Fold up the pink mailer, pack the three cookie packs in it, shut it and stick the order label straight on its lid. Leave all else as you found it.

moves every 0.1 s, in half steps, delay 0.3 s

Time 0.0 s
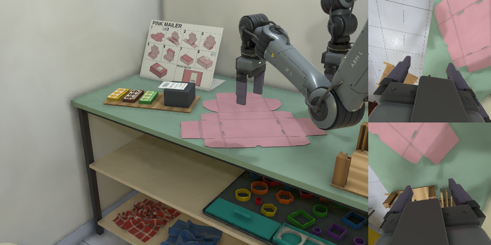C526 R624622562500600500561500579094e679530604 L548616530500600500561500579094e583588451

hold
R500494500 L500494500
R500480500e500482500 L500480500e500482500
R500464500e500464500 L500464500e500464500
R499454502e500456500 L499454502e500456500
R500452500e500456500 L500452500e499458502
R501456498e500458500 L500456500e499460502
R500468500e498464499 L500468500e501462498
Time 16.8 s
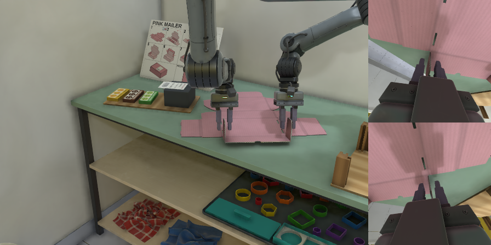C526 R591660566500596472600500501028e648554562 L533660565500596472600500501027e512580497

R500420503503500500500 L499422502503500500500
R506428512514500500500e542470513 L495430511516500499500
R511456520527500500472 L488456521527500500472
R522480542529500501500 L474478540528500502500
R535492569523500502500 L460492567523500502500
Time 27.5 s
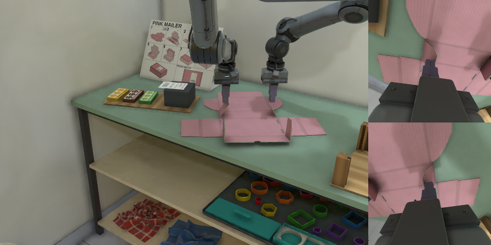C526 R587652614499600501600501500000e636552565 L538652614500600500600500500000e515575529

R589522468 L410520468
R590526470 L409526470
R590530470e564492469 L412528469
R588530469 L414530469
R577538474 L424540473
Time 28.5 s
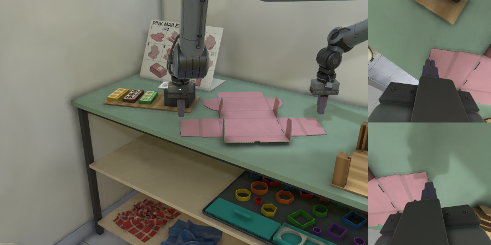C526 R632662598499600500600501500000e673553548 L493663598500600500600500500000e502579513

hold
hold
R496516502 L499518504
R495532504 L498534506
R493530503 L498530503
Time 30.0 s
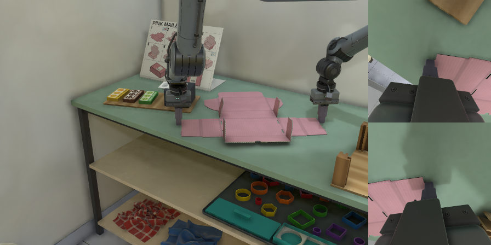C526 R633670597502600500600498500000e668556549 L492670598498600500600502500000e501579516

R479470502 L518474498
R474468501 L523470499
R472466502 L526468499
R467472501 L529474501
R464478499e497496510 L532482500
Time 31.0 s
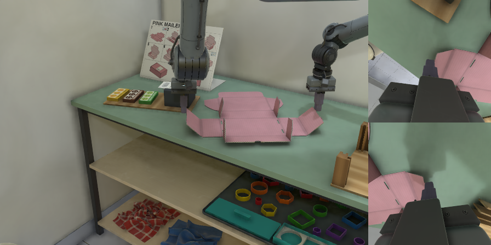C526 R627656598502600500600498500000e672553550 L498656598498600500600502500000e503580511

R520504497 L472502498
R537494499 L462492498
R536482501 L467482498
R523484502 L480484501
L493494500
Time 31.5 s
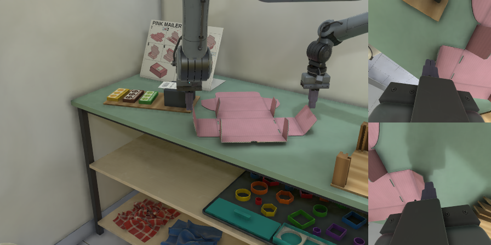C526 R622654598500600500600500500000e671553551 L501654598499600500600501500000e505580510

hold
hold
R472468498 L505486489500512500500
R445440495 L513474478502524501500
R417454495 L518470471502526501500
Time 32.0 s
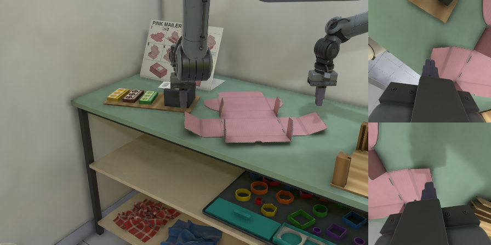C526 R627651597500600500600500500000e675551549 L497652598500600500600500500000e505580509

R401486494498500499540 L520472472499526502540
R391498494500500500540 L522478472499528502540
R395500496500500500540e422512530 L526484474502528501540
R403502495500496500540 L532492472500526500540
R416504497500492500540 L532496472500526500540
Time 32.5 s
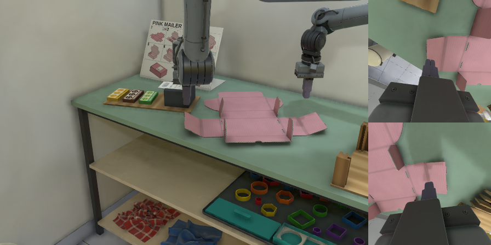C526 R611643596500600500600500500000e667553554 L501645592499600501598501481000e506580503

R448502497500480500540 L535498471500528500540
R480502498500468500540 L535500471500528500527
R496502499500464500500 L538500471502528501500
R494502501500464500500 L537500472502526501500
R493502500500464500500 L534500473500526500500
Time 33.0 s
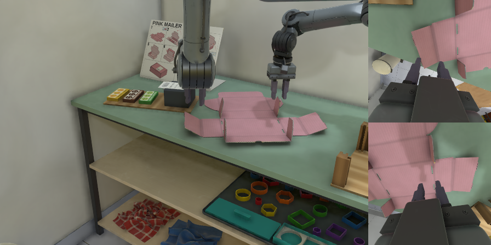C526 R587643596500600500600500508038e649555560 L509643585498600502590502456051e506580494

R494502501500464500500 L535500471500526500500
R496502499500464500500 L537500472500528500500
R494502498500464500500 L535500471500528500500
R494504501500464500500 L535498471502526501500
R494504501500464500500 L535498471502526501500
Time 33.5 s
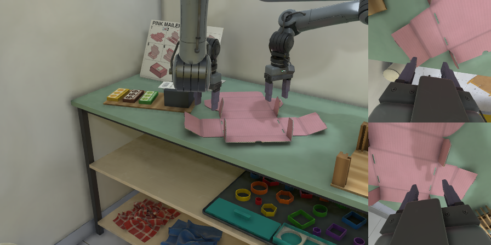C526 R586644596500600500591500541063e648553562 L519643577498600503575503434064e503579488

R496502499500464500500 L535500471500528500500
R494502501502464501500 L537500472500528500500
R494504501500464500500 L537500472500526500500
R494504498500464500500 L534500473500526500500
R493502500500464500500e495486514 L537500475500526500500
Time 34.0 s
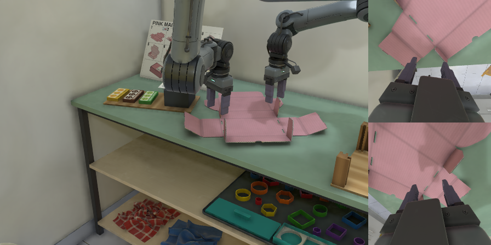C526 R584645596500600500571500570063e646551564 L528642568498600504555505417064e498578484

R494502501500464500500 L538502478502528501500
R494502501500464500500 L539504483503528500500
R493502500500464500500 L540506485500526500500
R496504499500464500500 L544508487500526500500
R497504500500464500500 L545510492500528500500
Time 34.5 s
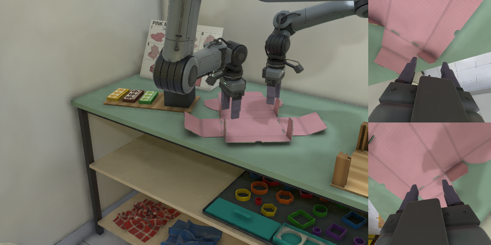C526 R583646596500600500543500590063e645549567 L539643561498600506532506406064e492577484

R494502501500464500500 L543512491500528500500
R493502500500466500500 L542510493500524500500
R496502499500480500500 L525506496500514500500
L508502499500506500500
hold
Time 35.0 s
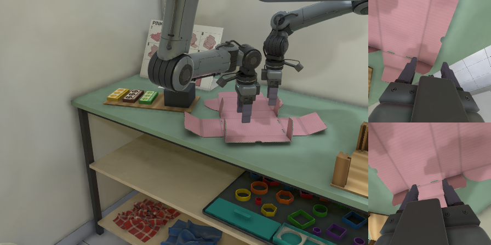C526 R581647596500600500509500600063e643547569 L550645558500600507507507400064e490578491

R500500500500500500500
R503506500 L500506500
R501538498 L501536498
R500572497 L500570497
R498586496 L494586498
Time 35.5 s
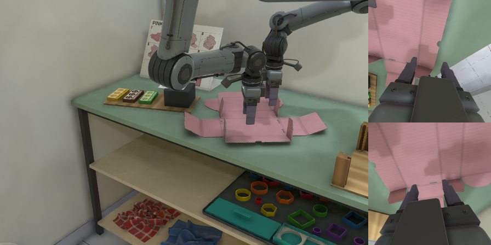C526 R581647596500600500500500600063e642546570 L553646557500600507500507400064e490578494

R501582498 L496584499
R503560500 L499564504
R500536500 L499538504
R499520502 L500516503
R500514500 L500506503
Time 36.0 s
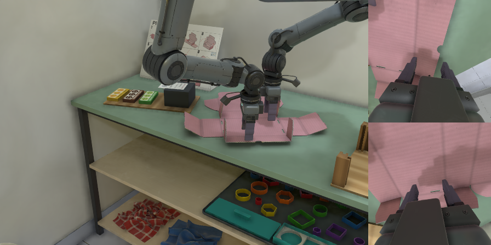C526 R581664595500600500500500600063e634552566 L553663557499600506500506400064e486578504

R501510498 L501500508
R501512498 L500498514
L498496513
L499490509
L499480512
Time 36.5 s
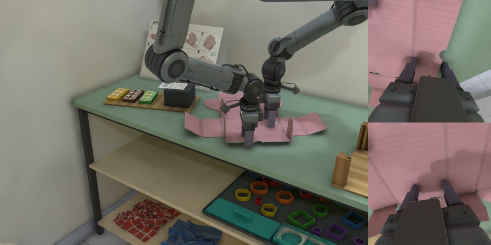C526 R581669596500600500500500600063e631554564 L553669558500600507500507400064e487578507

L498470516
L498464523
L498464530
L499466536
L502470538501500498460
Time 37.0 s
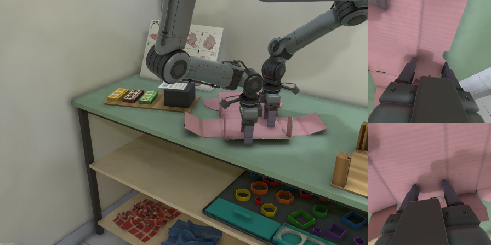C526 R581669596500600500500500600063e631554564 L553665561500600506500506400065e488578506

L502482531496498499460
L502494518488498499460
hold
hold
L499500504502498501460
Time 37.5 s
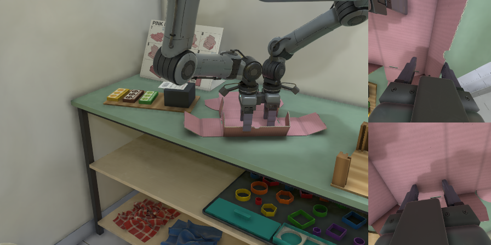C526 R581669596500600500501500600063e631554564 L553657568500600504499504400065e494579506

L499500504500498500460
L498500503500500500472
R501506496500498500521 L498502503
R502472497 L497508500
R502430497e547472524 L497514498
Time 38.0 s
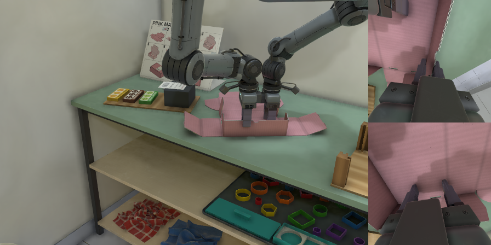C526 R581669596500600500501500600063e631554564 L553657569500600499500499400013e498580505

R504404505e552460530
R508408513
R523440541 L496516495
R539474569
R547496582
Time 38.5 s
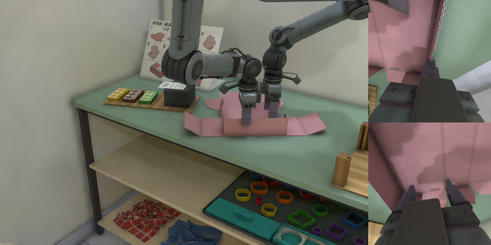C526 R581657596500600500500500600084e639549568 L553657569500600500499500400002e498580506

R545510578
R529542552
R514568522
R503554502
hold
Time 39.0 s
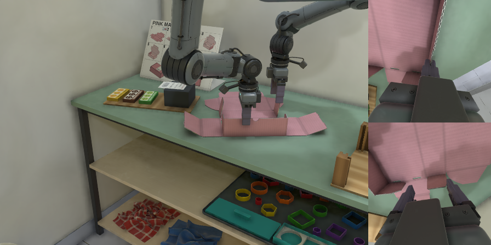C526 R591650613500600500500500600084e640543572 L553657569500600500499500400002e498580506

hold
hold
hold
hold
R500502497
